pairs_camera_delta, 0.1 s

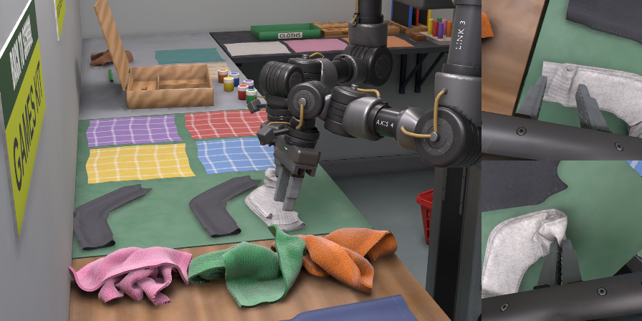R 92 21 1658, 2 93 36, 54 -32 78, 4. L 87 79 1480, -22 94 27, -30 -33 89, 40. Base. Camera 1437, -1 -94 -34

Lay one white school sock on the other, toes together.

R: position x=-1 y=-1 z=-3 rotation rx=+1.8 ry=+0.5 rz=-1.4 grip=+2 | L: position x=+0 y=+0 z=+0 | base forward=+0 left=+0 turn_left=+0.0
